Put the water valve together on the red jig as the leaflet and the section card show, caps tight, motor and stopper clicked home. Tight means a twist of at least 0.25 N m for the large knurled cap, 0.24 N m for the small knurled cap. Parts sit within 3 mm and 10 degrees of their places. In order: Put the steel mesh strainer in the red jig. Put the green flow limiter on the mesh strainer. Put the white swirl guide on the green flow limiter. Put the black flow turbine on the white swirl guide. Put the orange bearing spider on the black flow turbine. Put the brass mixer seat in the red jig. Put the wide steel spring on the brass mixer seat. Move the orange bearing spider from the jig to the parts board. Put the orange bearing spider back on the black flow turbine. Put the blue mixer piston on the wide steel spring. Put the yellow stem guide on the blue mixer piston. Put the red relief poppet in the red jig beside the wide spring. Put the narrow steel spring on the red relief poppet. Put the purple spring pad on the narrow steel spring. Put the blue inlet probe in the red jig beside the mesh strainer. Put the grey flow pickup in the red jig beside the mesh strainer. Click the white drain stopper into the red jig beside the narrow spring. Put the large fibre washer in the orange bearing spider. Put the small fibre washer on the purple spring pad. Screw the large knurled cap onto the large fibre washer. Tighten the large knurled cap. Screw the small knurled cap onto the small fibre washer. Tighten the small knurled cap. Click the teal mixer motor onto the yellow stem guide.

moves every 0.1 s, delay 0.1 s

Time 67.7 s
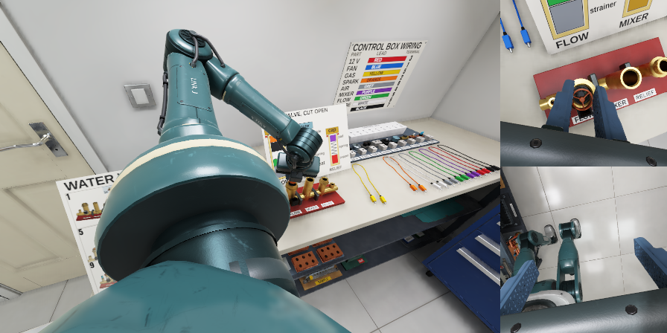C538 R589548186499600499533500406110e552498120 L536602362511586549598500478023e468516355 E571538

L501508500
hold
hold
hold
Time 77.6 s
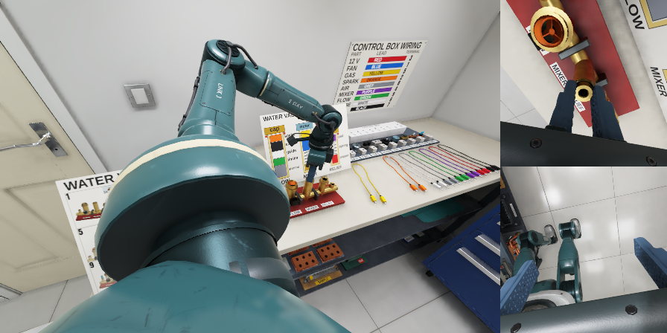C538 R589547186499600499533500406110e552498120 L552607367500600500539500592018e484520359 E571538

hold
L499501500500500500500
L499501500500500500510
hold
hold
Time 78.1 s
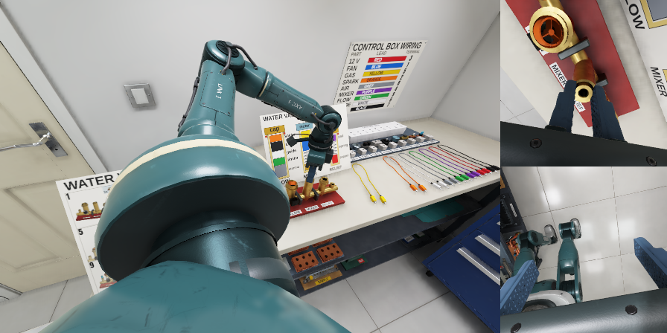C538 R589547186499600499533500406110e552498121 L552607367500600500539500592024e484520359 E571538

hold
L501500501
L501495501
L498490502
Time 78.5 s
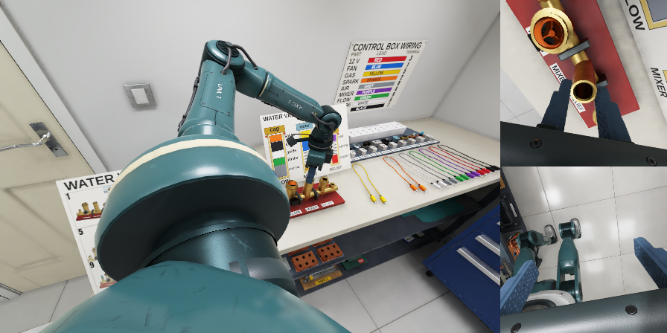C538 R589547186499600499533500406110e552498120 L552607367500600500539500592028e484520359 E571538

L484489508500502500500
L470493515500504500500
L468497514500504500500
L472500510500505500500e471515498
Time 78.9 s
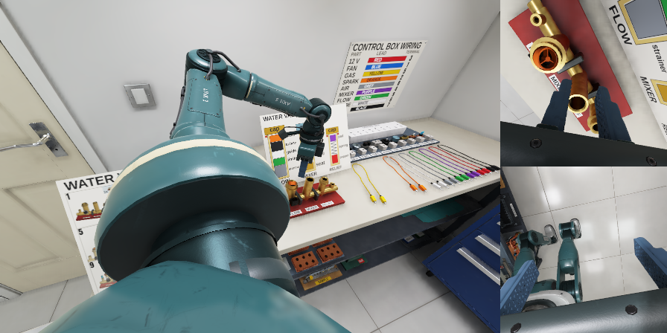C538 R589547186499600500533500406110e552498120 L544603371500600500542500591028e475523359 E571538

L474501508500505500500e480491493
L470501509500505500500e485471488
L460502510500506501500
L452504512500508500500
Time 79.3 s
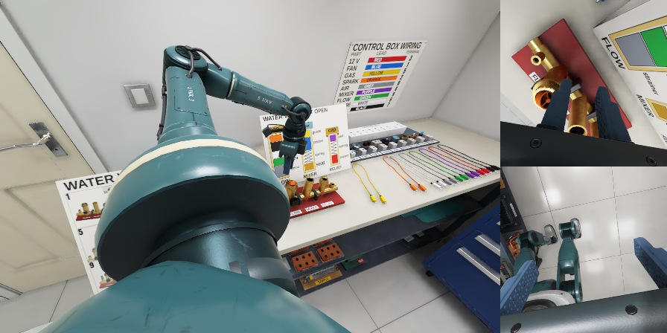C538 R589548186499600500533500406110e552498120 L531604374500600500549500587028e465522357 E571538

L449506514500509500500
L450509516500509500500
L452512518500509500500e488487488
L454514522500509500500e491493492
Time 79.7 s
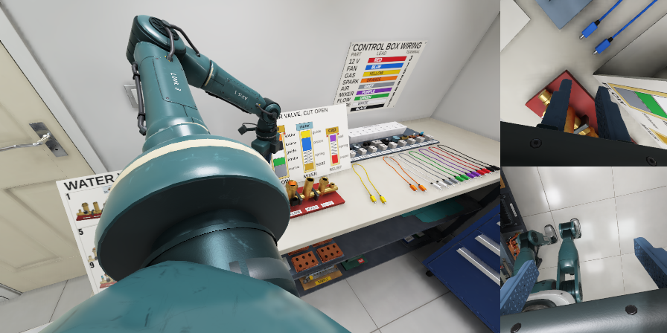C538 R589548186499600500533500406110e552498120 L510607381501600500560500580028e456511349 E571538

L457515526500509501500
L459517528500509500500
L462518530500509500500
L464518532501509500500
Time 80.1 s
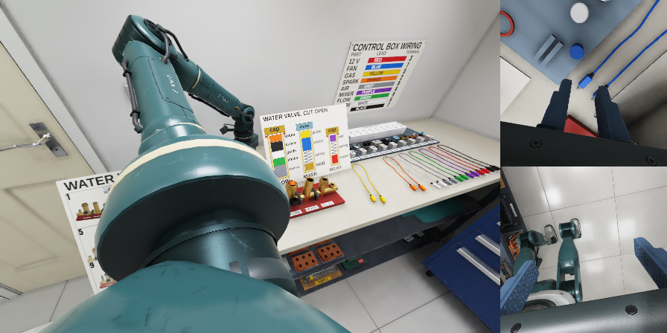C538 R589548186499600500533500406110e552498120 L492613392501600500570500571028e452511347 E571538

L467517532501509500500
L470516530501508500500
L477513525500505500500
L484510518500503501500
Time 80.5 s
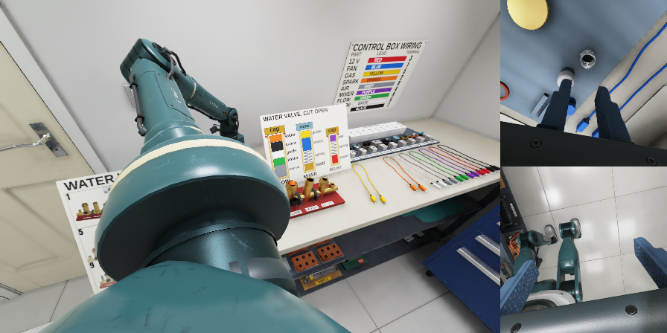C538 R589548186499600500533500406110e552498120 L478620404500600500578500562028e451519350 E571538

L492505509
hold
L500499500501500500500
hold
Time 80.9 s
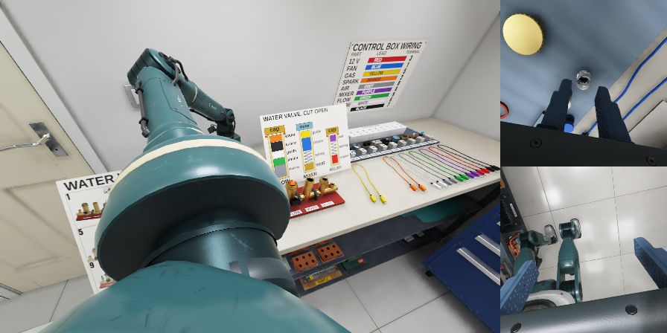C538 R589548186499600500533500406110e552498120 L475622408500600500579500561028e452523352 E571538

L500500500
L500503500
L500509501
L499514501
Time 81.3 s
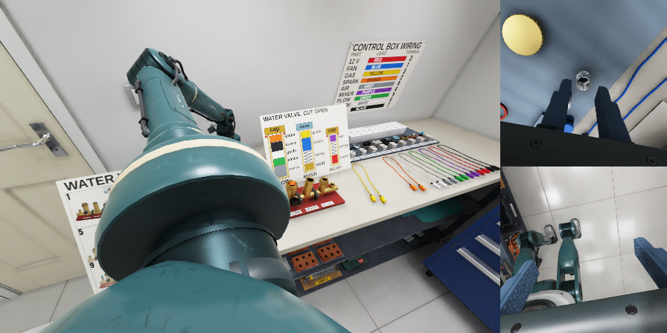C538 R589548186499600499533500406110e552498120 L475623408500600500579500561028e451523352 E571538

L500516501
L500515500
L500510500
L500504500
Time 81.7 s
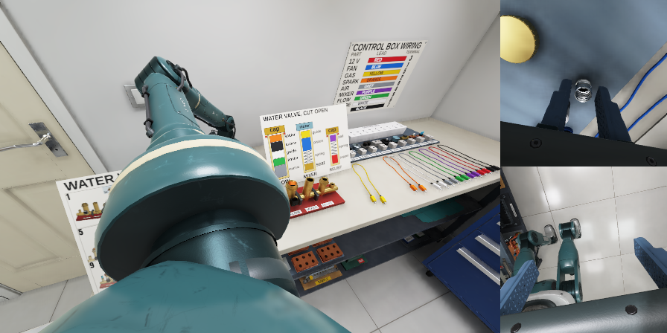C538 R589548186499600499533500406110e552498120 L475629408500600500579500561028e453527353 E571538

L500501500
hold
hold
L500500500500500500482
hold
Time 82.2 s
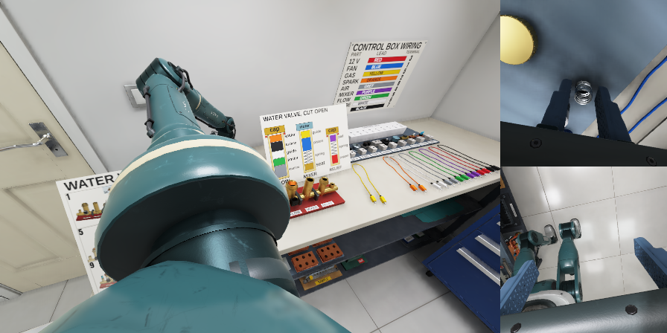C538 R589548186499600499533500406110e552498120 L475630408500600500579500561028e453527354 E571538

hold
hold
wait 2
L500495500
L501488500
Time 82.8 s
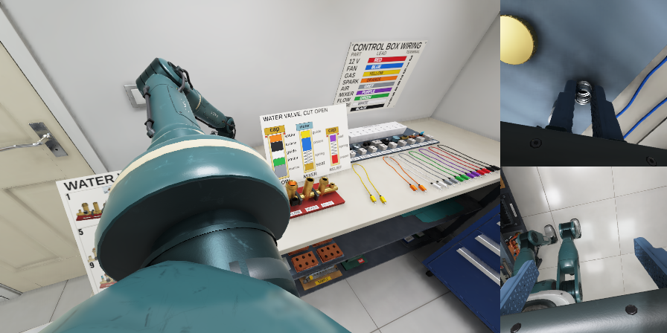C538 R589548186499600499533500406110e552498120 L475630408500600500579500561019e453527353 E571538

L504474497
L508463492
L518460483
L528464474499499500500
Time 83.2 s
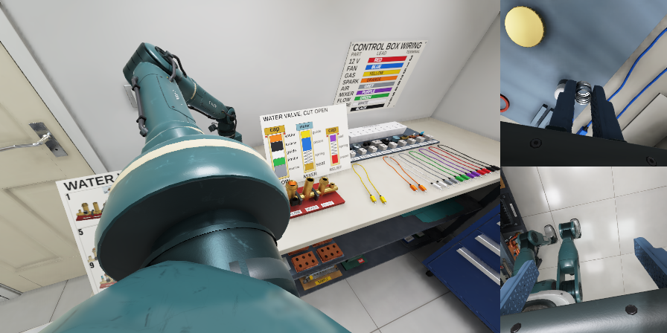C538 R589548186499600499533500406110e552498120 L478618406500600501579500561019e451521351 E571538

L536471469499494500500
L540477468499488500500
L542482467499485500500
L544485468499484500500
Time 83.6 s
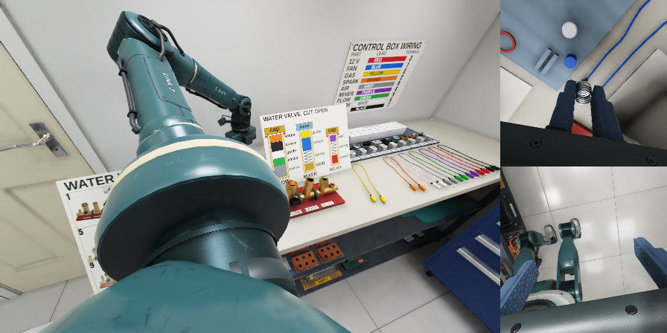C538 R589548186499600499533500406110e552498121 L493606393500600500571500570019e451510346 E571538

L546488469500484500500
L548491471500484500500
L549493472499484500500e518504510
L550495474499484500500
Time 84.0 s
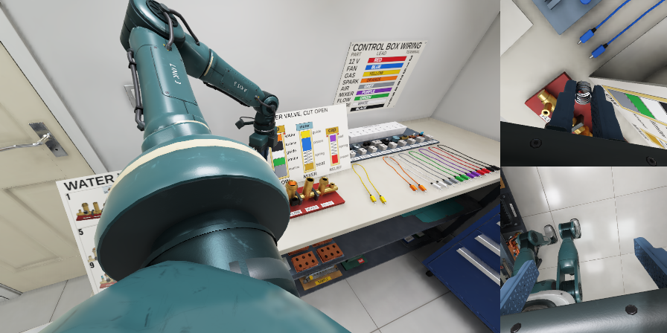C538 R589548186499600499533500406110e552498121 L513601380500600501553500585019e458506347 E571538

L551497477500484500500
L552498478500484500500
L552500482500485500500e536511515
L549501486500486499500e541504510
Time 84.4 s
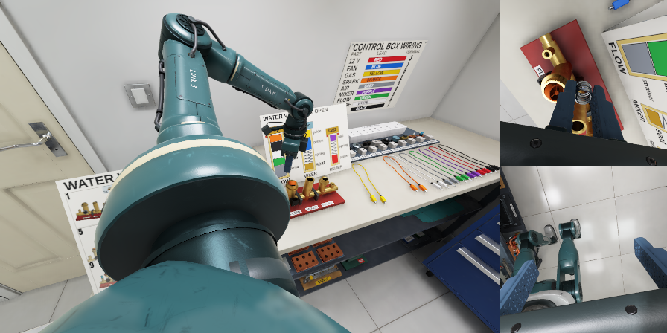C538 R589547186500600499533500406110e552498120 L535600370499600500532500595019e469510353 E571538

L541503491500491499500
L532503495
L519502498
hold
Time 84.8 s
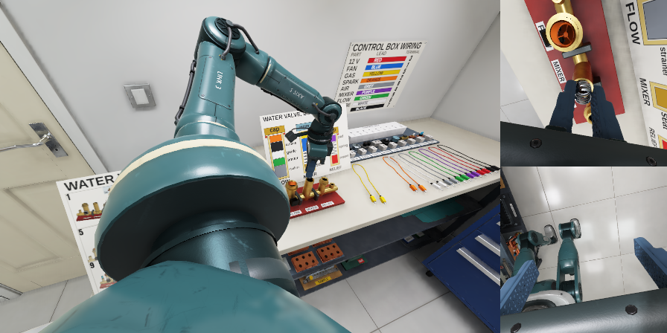C538 R588548186499600499533500406110e552498120 L551602367499600500522500598019e485511356 E571538

L501499500
hold
L500500500
L500504500
L501508500
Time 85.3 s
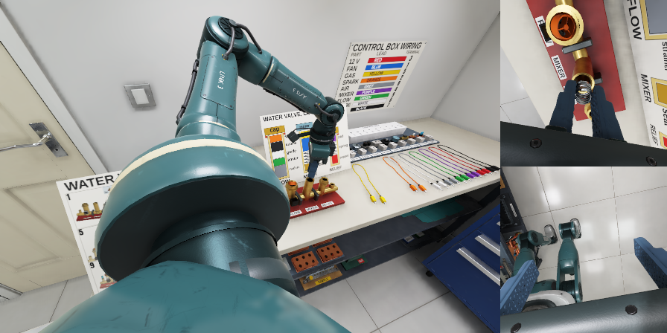C538 R589548186499600499533500406110e552498120 L552601367500600500522500598019e486511355 E571538

L501509500
L501509500
L500509500
L500508500
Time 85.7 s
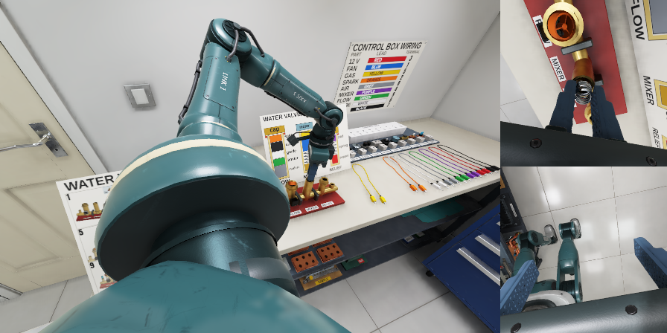C538 R589548186499600499533500406110e552498120 L552605367500600500522500598019e488512356 E571538

L500505500
hold
hold
hold
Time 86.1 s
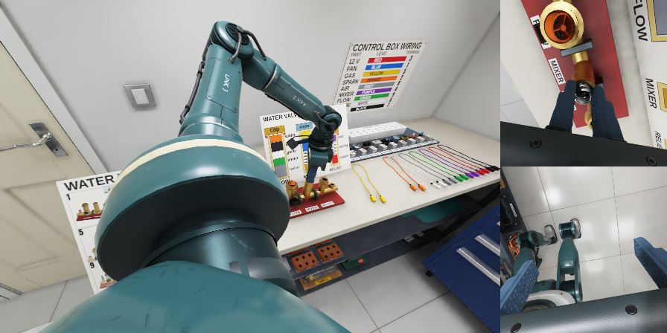C538 R589548186499600499533500406110e552498120 L552607367500600500522500598019e489513356 E571538

L500500500500500500510
hold
hold
hold
L500497500
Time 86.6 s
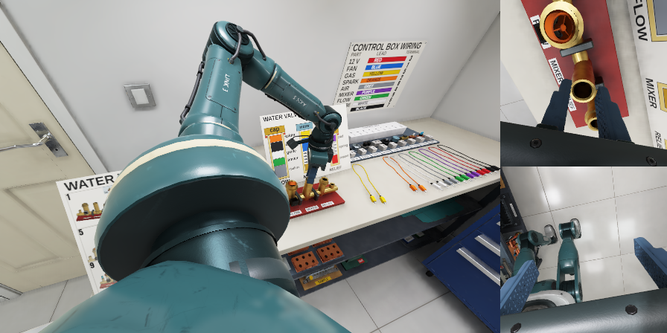C538 R589548186499600499533500406110e552498120 L552607367500600500522500598029e489513356 E571538

L500491500
L498489500500503500500
L496491499500509500500
L495494498500514500500
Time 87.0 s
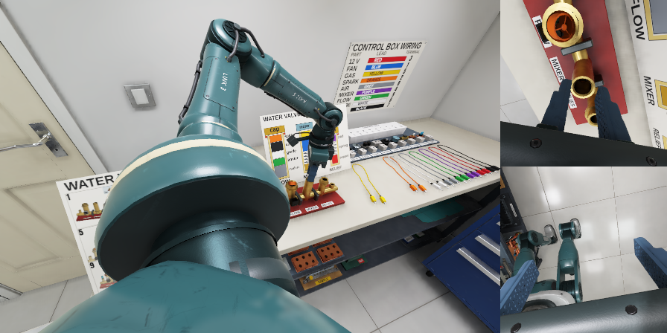C538 R589548186499600499533500406110e552498120 L552604367500600500524500597029e487512356 E571538

L495495499500517500500
L494495499500518500500
L493495499500518500500
L493496498500519500500
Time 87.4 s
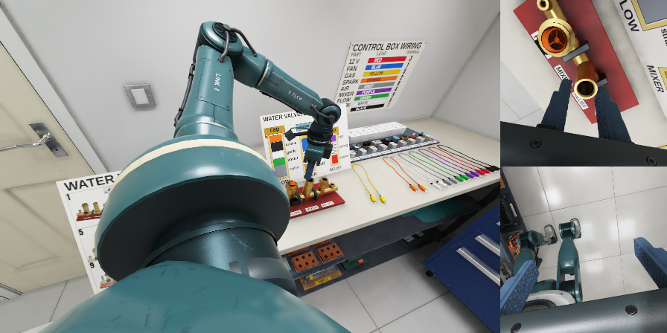C538 R589548186499600499533500406110e552498120 L549602366500600500545500589029e483513356 E571538

L492496499500519500500
L493496499500518500500
L493497499500518500500
L492498499500519500500
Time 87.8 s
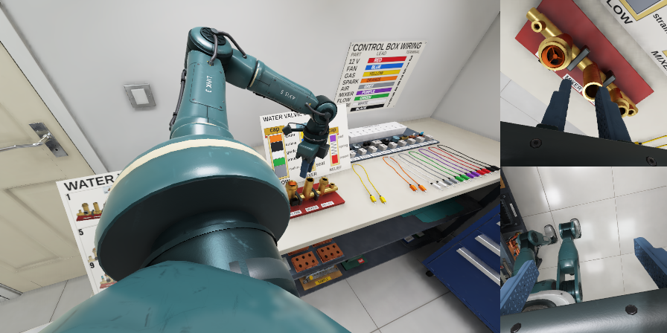C538 R589548186499600499533500406110e552498120 L546600366500600500568500573029e478515357 E571538

L492498498500519500500
L492499498500518500500
L492499499500518500500
L492500499500518500500
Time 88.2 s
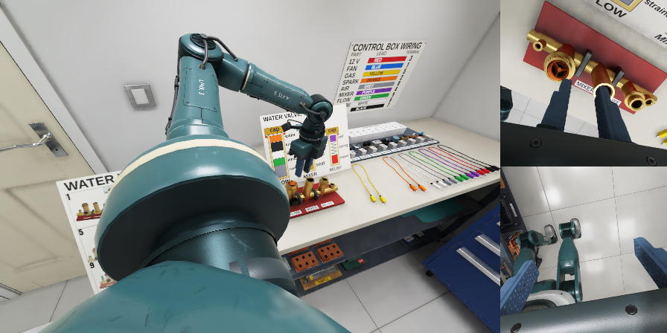C538 R589548186499600499533500406110e552498120 L543599365500600500585500552029e473517357 E571538

L492501499500518500500
L492501498500518500500
L492501497500518500500
L492502498500518500500
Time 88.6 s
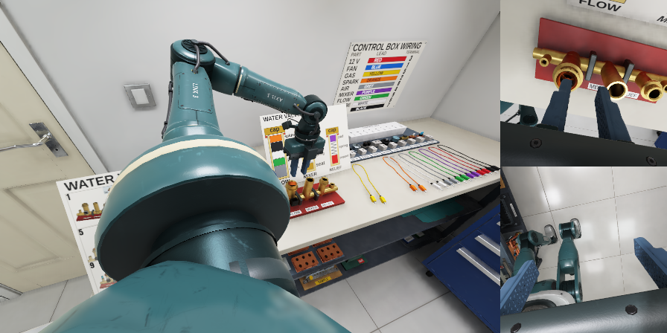C538 R589548186499600499533500406110e552498120 L540600364500600500596500527029e469519357 E571538

L492503499500517500500
L493503498500515500500
L495502498500511500500
L496501499500507500500
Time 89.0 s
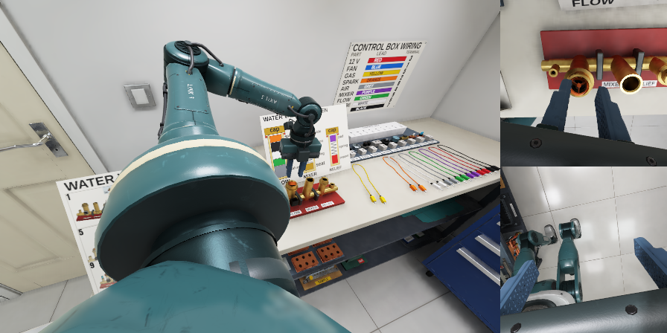C538 R589548186499600499533500406110e552498120 L536601363500600500600500502029e466520356 E571538

hold
hold
hold
L501506499500499501500
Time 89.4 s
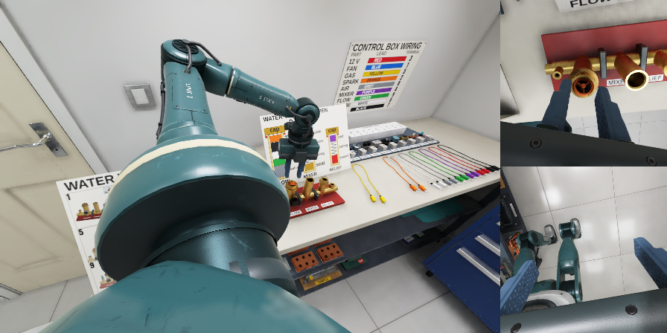C538 R589548186499600499533500406110e552498120 L535601363500600500600500496029e465519356 E571538

L501511499500498501500
L501511500500498500500
L500508500
L500507500
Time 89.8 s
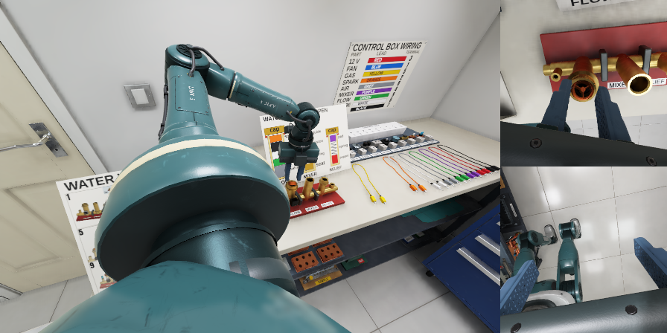C538 R589548186499600499533500406110e552498120 L536604363500600500600500498029e466521357 E571538

L500506500
L500504500
L500502500
L500501500
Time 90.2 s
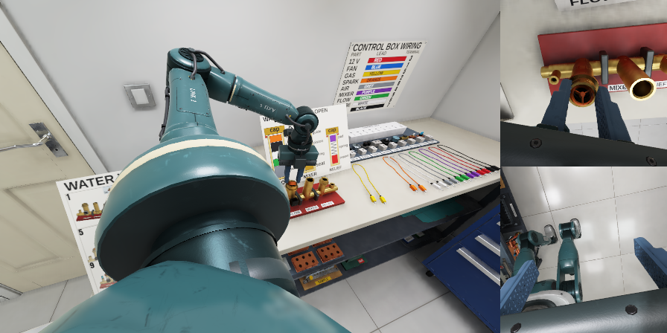C538 R589548186499600499533500406110e552498120 L536607363500600500600500498029e466523357 E571538

hold
L500500500500500500486
hold
hold
hold
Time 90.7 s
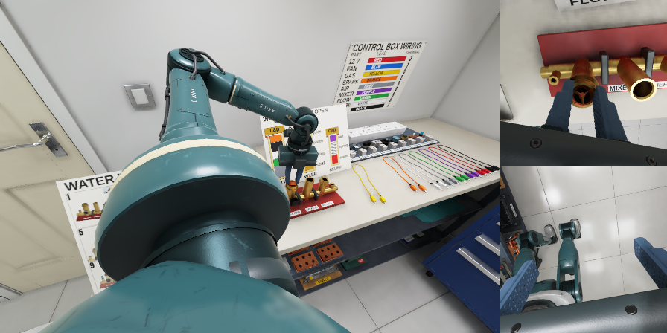C538 R589548186499600499533500406110e552498120 L536607363500600500600500498023e466523357 E571538

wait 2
L500497500500500500490
L500492500
L500489500
L498488502500499500500
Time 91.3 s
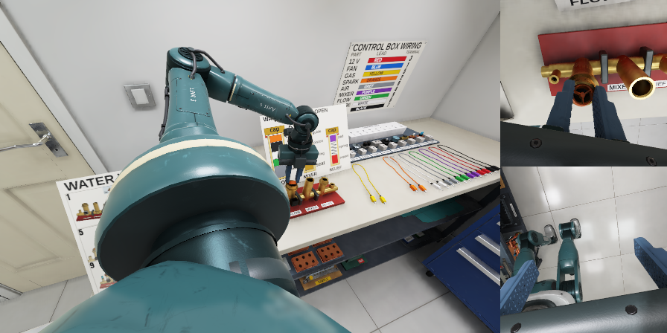C538 R589548186499600499533500406110e552498120 L536605363500600500600500498022e466522357 E571538

L488490511503495500500
L476492522506490500500
L467494530508486501500
L463495533509485502500
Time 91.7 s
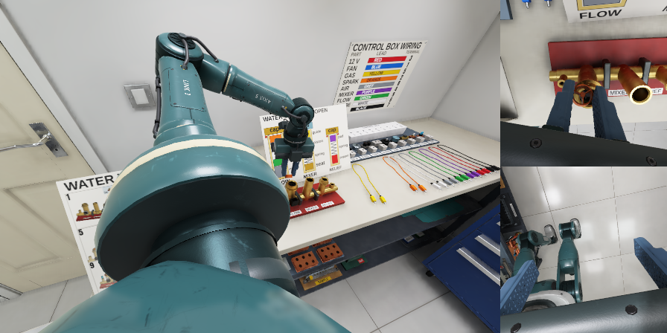C538 R589548186499600499533500406110e552498120 L531601368500600505600500505022e463515353 E571538

L461496533509484502500
L460496532509484502500
L459497532510484503500
L458498531510485504500
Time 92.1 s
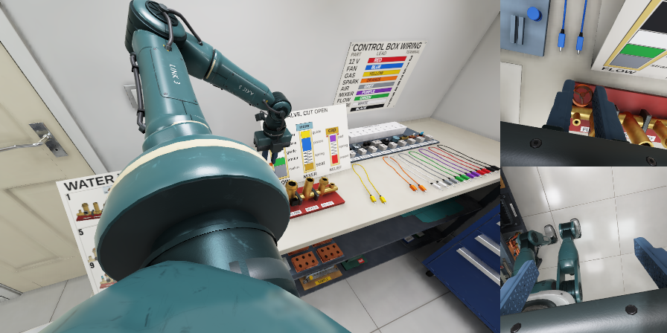C538 R589548186499600499533500406110e552498120 L514599381495598517596500528022e458505346 E571538

L458500529509485505500
L457502528508484505500
L455505526508484505500
L454506525508485505500
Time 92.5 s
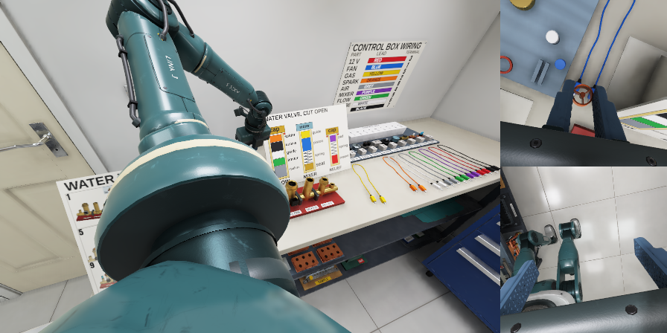C538 R589548186499600499533500406110e552498120 L496599394484595527587500549022e457501343 E571538

L455508523508485506500
L455511521508484507500
L455515518507484507500
L454516517507485507500
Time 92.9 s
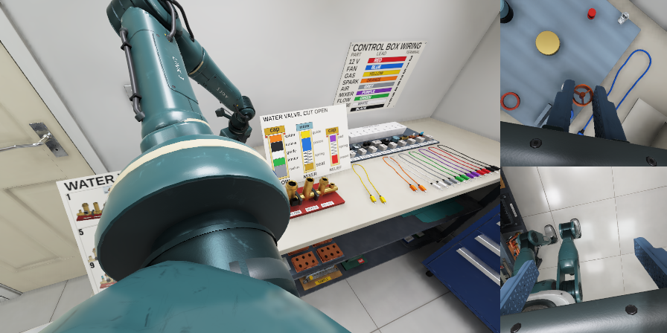C538 R589548186499600500533500406110e552498120 L477602404469589533574500568022e459501344 E571538

L454518516506485507500
L455520514506485508500
L457524512505484509500
L459526510505484509500
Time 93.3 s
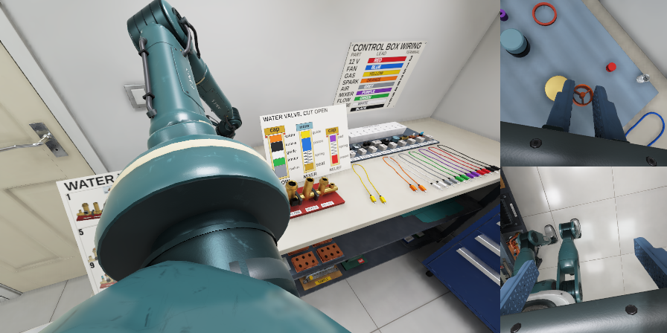C538 R589548186499600500533500406110e552498120 L457610411453582532556500583022e461507349 E571538

L462527508504485508500
L467528506504487508500
L477526504503489507500
L487521502502492505500
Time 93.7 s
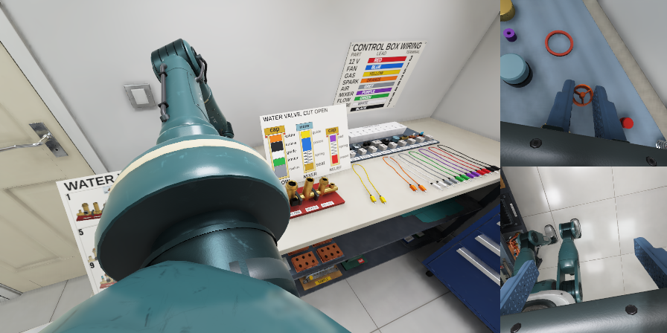C538 R589548186499600500533500406110e552498120 L440621414437574525537500593022e463521356 E571538

L494512501
hold
L500500499500500500500
L501500499
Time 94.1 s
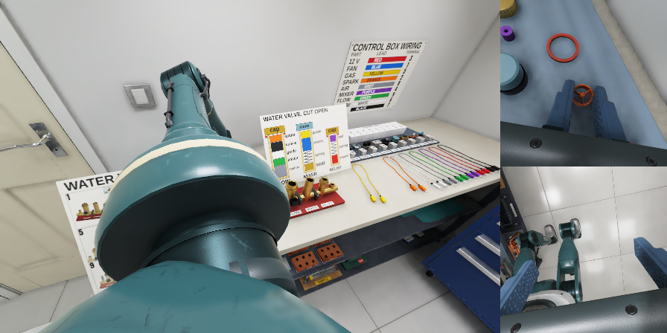C538 R589548186499600500533500406110e552498120 L437627415432570521530500595022e463529358 E571538

hold
hold
hold
L500503500
L501506500
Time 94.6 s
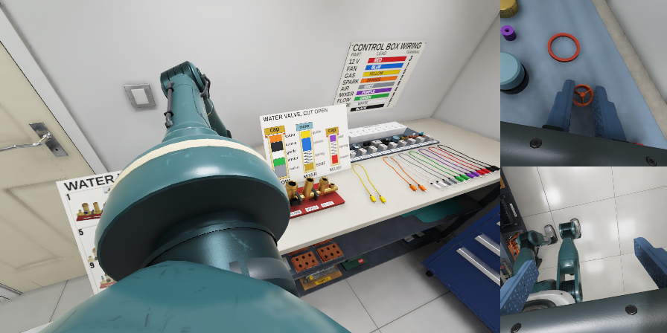C538 R589548186499600499533500406110e552498120 L437627415432570521530500595022e463529358 E571538

L501507501
L500505501
L500504500
L500503500
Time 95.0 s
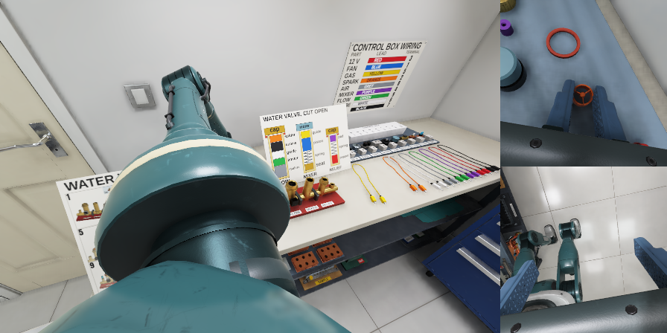C538 R589548186499600499533500406110e552498120 L437629415432570521530500595022e463531358 E571538

hold
hold
L500503499500500499512
hold
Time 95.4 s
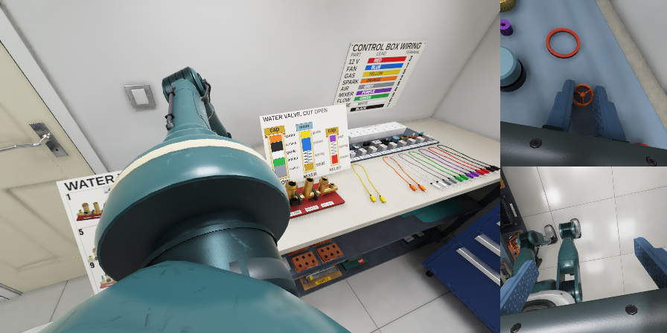C538 R589548186499600500533500406110e552498121 L437629415432570521530500595022e463532358 E571538

hold
hold
L500498500
L500492500
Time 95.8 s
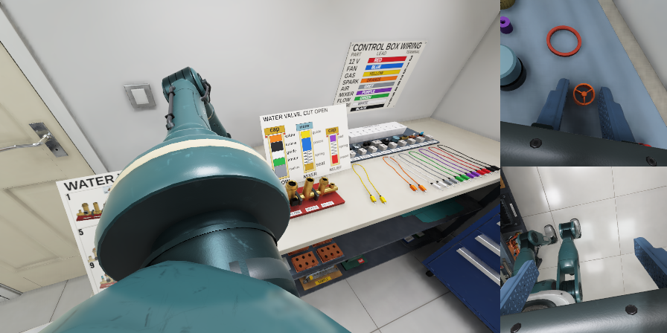C538 R589548186499600499533500406110e552498120 L437630415432571521530500595034e463532358 E571538

L500487500500500499500
L500489500498501495500
L500495499496501490500
L500499500495501486500
